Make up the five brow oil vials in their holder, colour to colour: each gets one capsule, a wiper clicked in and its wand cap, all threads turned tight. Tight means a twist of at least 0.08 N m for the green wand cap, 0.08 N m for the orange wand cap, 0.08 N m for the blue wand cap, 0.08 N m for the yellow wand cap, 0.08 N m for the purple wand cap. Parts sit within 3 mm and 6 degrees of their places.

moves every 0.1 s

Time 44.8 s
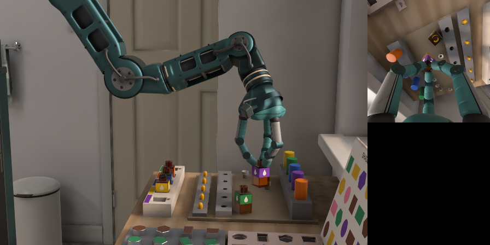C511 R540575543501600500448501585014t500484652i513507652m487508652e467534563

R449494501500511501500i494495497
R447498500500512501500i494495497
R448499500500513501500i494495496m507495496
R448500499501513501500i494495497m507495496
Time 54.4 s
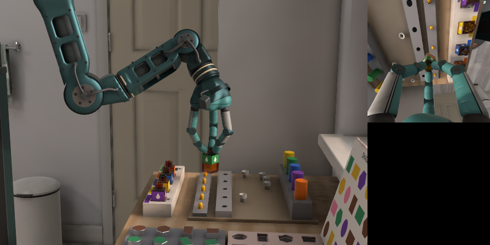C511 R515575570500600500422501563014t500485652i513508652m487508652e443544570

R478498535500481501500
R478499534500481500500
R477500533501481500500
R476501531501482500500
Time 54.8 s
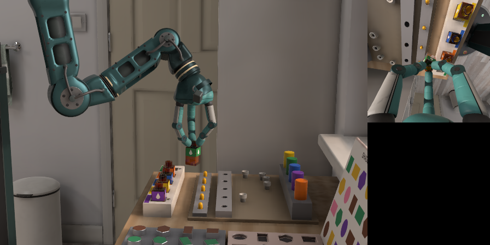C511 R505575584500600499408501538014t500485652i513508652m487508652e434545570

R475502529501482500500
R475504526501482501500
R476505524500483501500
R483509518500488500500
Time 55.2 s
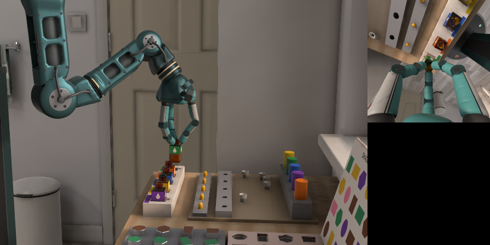C511 R494577596500600499401500513014t500485652i513508652m487508652e426546568

R490513510501493500500
R495510504
R499504501501499500500
hold
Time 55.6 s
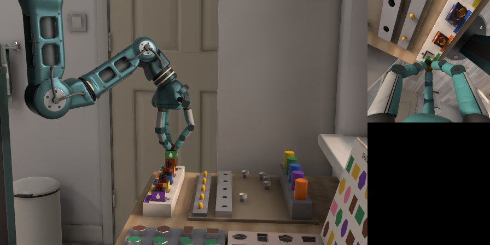C511 R493580597500600500400500509014t500485652i513508652m487508652e423546566

R500500500
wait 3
R501501499
R502503499
R501504499499501501500
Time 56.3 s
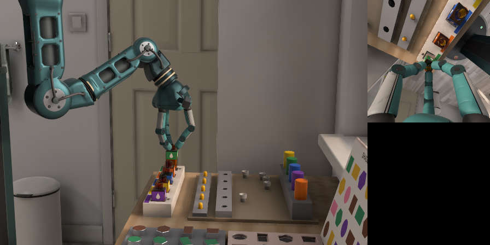C511 R493580597500600500400500509014t500485652i513508652m487508652e422546566

R500505500
R500505500500500500500
R500506500
R500507500
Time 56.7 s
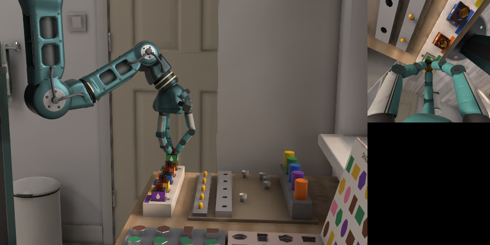C511 R493583597500600500400500510014t500485652i513508652m487508652e422546566

R500509500
R500509500
R500508500
R500504500
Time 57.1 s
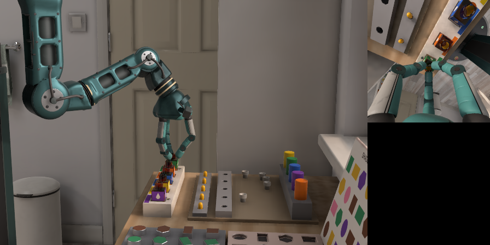C511 R493587597500600500400500510014t500485652i513508652m487508652e421546565

hold
R500500500
hold
Rt500504498i495497498m505497498
Rt500501499i498499499m502499499
Rt500499500i501500500m499500500
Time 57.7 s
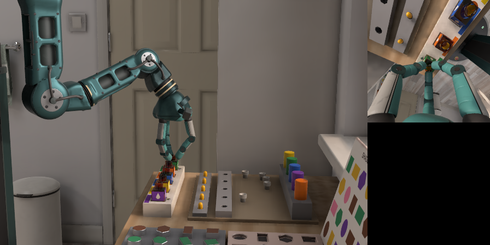C511 R493587597500600500400500510014t500485652i514508652m487508652e421546565

Rt500499500i501501500m499501500
Rt500498500i502501500m498501500
Rt500497500i502501500m498501500
Ri502501500m498501500
hold
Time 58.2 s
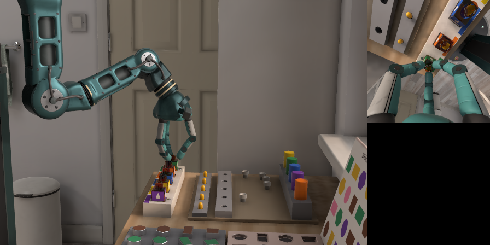C511 R493587597500600500400500510021t500481652i516509652m484509652e421546565

Rt500499500i502501500m498501500
Rt500498500
R500498500
R502490500500501500500
R505483499500503500500
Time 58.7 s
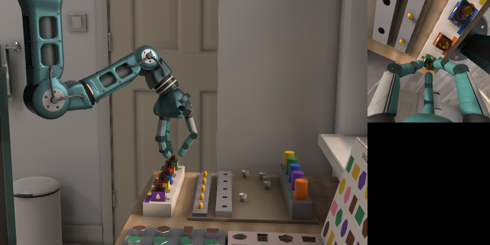C511 R494584597500600500401500511025t500479652i518510652m482510652e422546566

R514488497500509500500
R523497495500514500500m499500500
R528504494500516500500
R529507494500517500500
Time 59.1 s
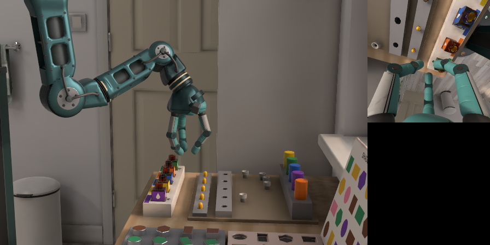C511 R504583595500600500405500531025t500479652i518510652m482511652e430546570

R528509494500516500500
R526510495499515500500
R519513496499511499500
R512514497500506499500
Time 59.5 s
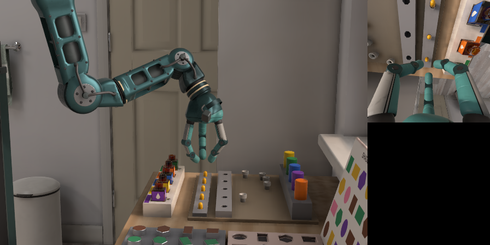C511 R513589593500600500413500548025t500479652i518510652m482511652e439544574

R505509498500503500500
hold
hold
hold
hold
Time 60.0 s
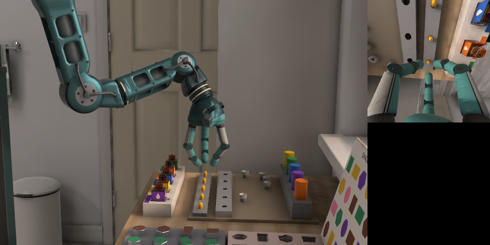C511 R514590593500600500413500550025t500479652i518510652m482511652e440544574

R500507501t500501501
R500514500t500502499i496498498m504498498
R500515500t500501500i499499500m501499500
R500513500t500501500
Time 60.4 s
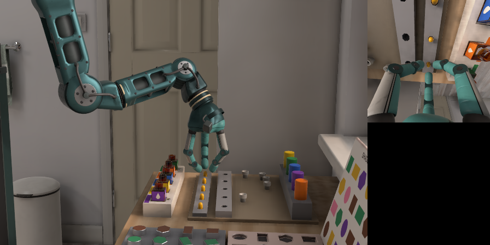C511 R514594593500600500413500550022t500480651i516509651m484510651e440544574

R500508500t500503499i496498499m504498499
R500502500500500499500t500499500i501500500m499500500
Rt500502499i496498498m504498498
Rt500500501i501501501m499500501
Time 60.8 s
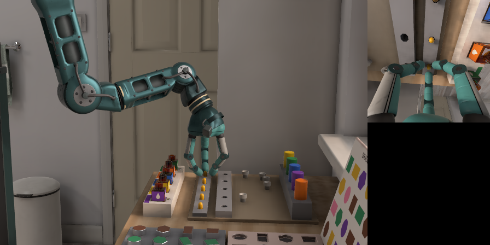C511 R514596593500600500413500550020t500481651i515509651m484509651e439544574

Ri499499500m501499500
Rt500503499i495497498m505497498
Rt500501501i500500501m500500501
Rt500503501i498499502m502499502
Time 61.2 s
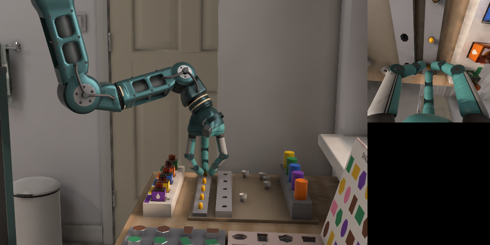C511 R514596593500600500413500550015t500483652i513507651m487508651e439544574

Rt500503501i499500502
Rt500505500i497498500m503498500
Rt500505500i495497500m505497500
Rt500505500m505497500
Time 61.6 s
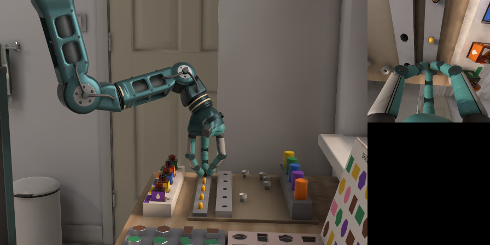C511 R514596593500600500413500550007t500488653i510506653m489506653e439544574

Rt500505500i496497500m505497500
Rt500502499i497498498m503498498
R500501500t500503497i495497496m505497496
hold
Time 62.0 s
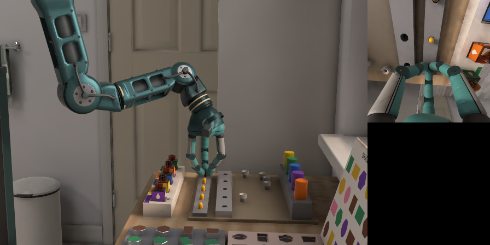C511 R514596593500600500413500550005t500489652i509505652m490506653e439544574

Rt500503498i496498497
Ri496498498m504498498
hold
R500498500
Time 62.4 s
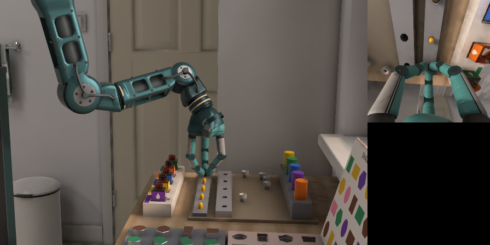C511 R514596593500600500413500550005t500489652i510506652m490506652e439544574

R500491500
R497482501
R485475503500499500500
R471472506500498500500
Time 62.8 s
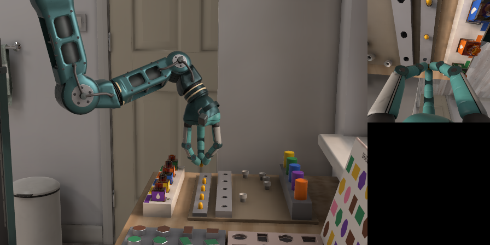C511 R510588594501600500413501549005t500489652i510505652m490506652e438545574

R461473508500496501500
R458478508500496501500
R467489506500497501500
R479499504500498501500
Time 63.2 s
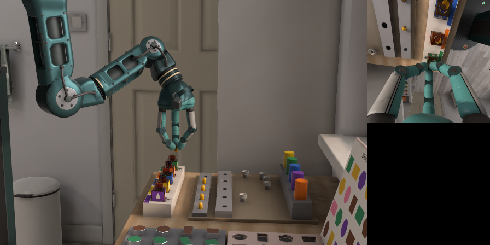C511 R494580597500600500411500545005t500489652i510505652m490506652e428546570

R490503502
hold
hold
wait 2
R500502500501499500500
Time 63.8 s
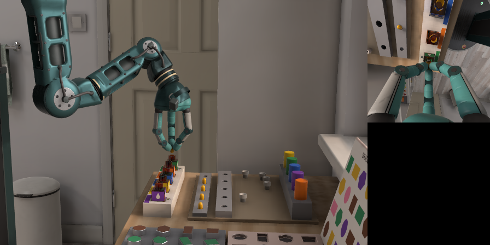C511 R493581597500600500410500544005t500489652i510505652m490506652e427546569

R500504500
R500505499
R500505500
R500505500
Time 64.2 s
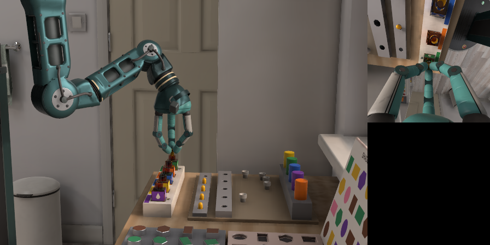C511 R493583597500600501410500544005t500489652i510505652m490506652e426546568

R500505500
hold
R500501500
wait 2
Rt500501500i498499499m502499499
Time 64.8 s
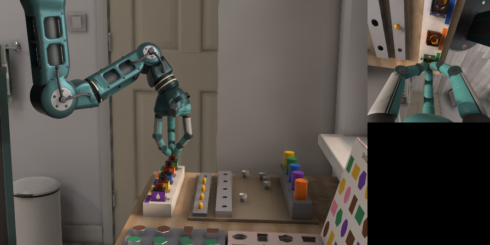C511 R493584597500600501410500544005t500489652i510506652m490506652e425546568

Rt500501500i499500500m501500500
Rt500499500i501501500m499501500
Rt500498500i502501500m498501500
Rt500497500i502501500m497501500
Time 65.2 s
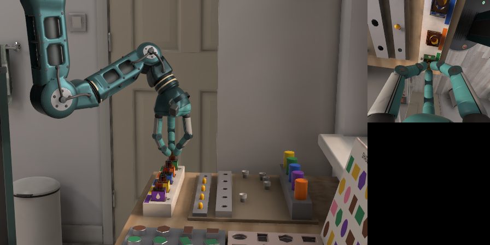C511 R493584597500600501410500544008t500488653i511506653m490506652e425546568

Rt500497500i503501500m497502500
Rt500495500i504502500m494504500
Ri504502500m494504500
Rm497502500
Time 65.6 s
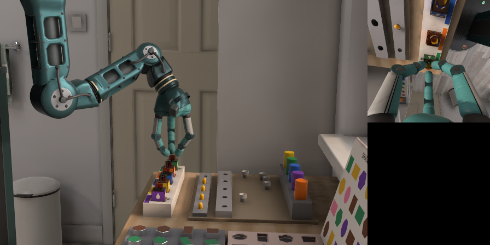C511 R493584597500600501410500544018t500483653i514508652m485509652e425546568

hold
hold
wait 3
R503494498500501500500
R506486495500502500500
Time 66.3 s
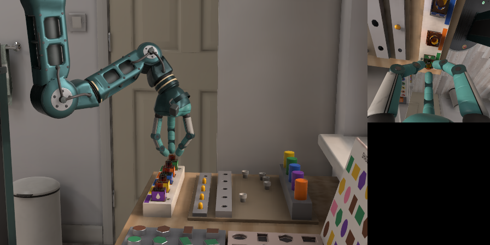C511 R493583597500600501410500544020t500482653i516509653m484509652e426546568

R515487486500506500500
R527499473499510500500
R535509466499512500500
R537515465500511500500
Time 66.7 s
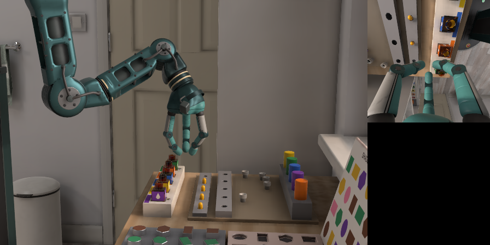C511 R504582587500600500417500555020t500482653i516509653m484509652e432545571

R530518471500509500500
R519519482499505499500
R509515492499502499500
R502507497500501499500
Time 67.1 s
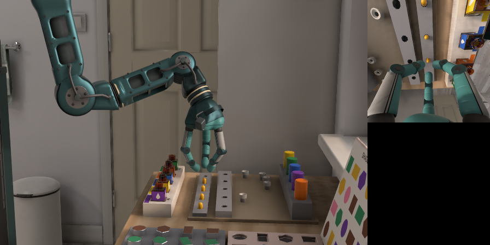C511 R513590578499600500422499562020t500482653i516509653m484509652e437545571

hold
hold
hold
hold
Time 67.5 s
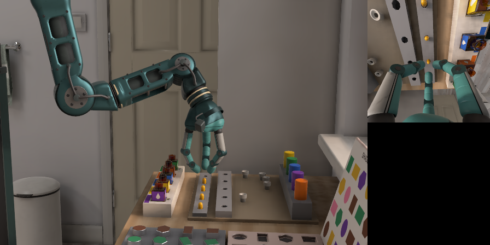C511 R513590578500600501422500563020t500482653i516509653m484509652e437545571

R500507501
R500514501
R500515500
R500513500
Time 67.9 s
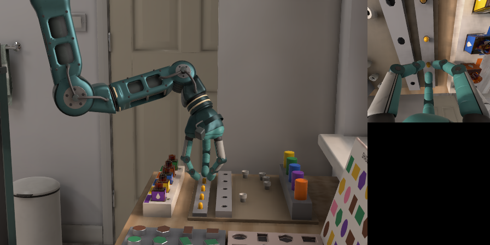C511 R513595578500600500422500563020t500482653i516509653m484509652e436545571

R500508500
hold
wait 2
Rt500505500i495497500m504498500
hold
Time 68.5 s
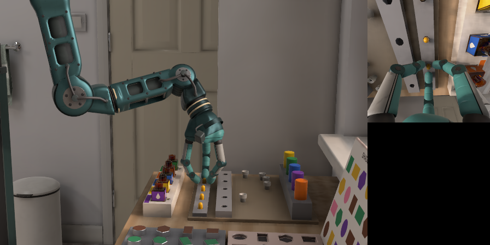C511 R513596578500600500422500563019t500483653i515509653m484509652e436545570

Rt500505500i495497500m504498500
Rt500505500i495497500m504498500
Rt500505500i495497500m504498500
Rt500505500i495497500m504498500
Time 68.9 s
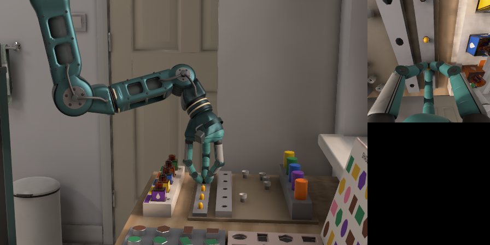C511 R513596578500600500422500563008t500489653i510506653m488507653e436545570

Rt500502499i497498498m502499499
Rt500503497i495497496m505497497
hold
hold
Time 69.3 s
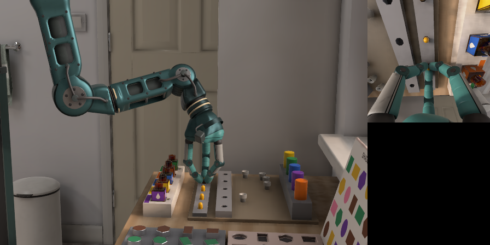C511 R513596578500600500422500563005t500490652i509505653m489506652e436545570

Rm504498498
hold
hold
R500491500
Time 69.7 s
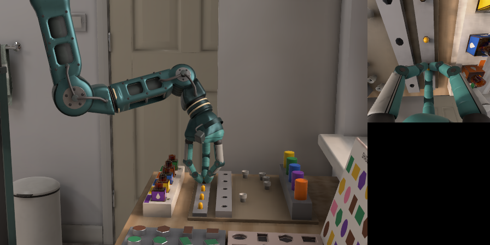C511 R513596578500600500422500563005t500490652i509505652m489506652e436545570

R497481500
R485474503
R471472506
R460473508499499501500
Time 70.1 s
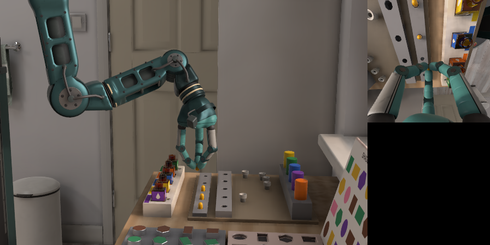C511 R509588579500600500422500563005t500490652i509505652m489506652e432546570

R458478508499498501500
R467489506500498501500
R478500504
R489503502500499501500
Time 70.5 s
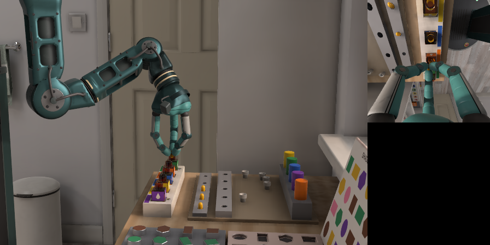C511 R492581582500600500421500561005t500490652i509505652m489506652e422546566

hold
hold
hold
hold
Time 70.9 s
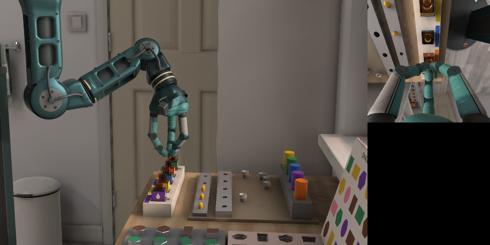C511 R491581582500600500420500560005t500490652i509505652m489506652e422546566

R500502500
R500504500
R499505499
R499505500t500503499m504497497
